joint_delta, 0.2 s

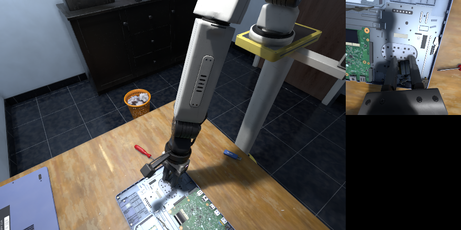R joints -14 65 95 134 1 44, 602 123 27, 33 9 -94, 28 -96 0, 20. Camera 722 338 551, -38 -58 -72, -83 56 -2

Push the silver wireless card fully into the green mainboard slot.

R495486512497496515498
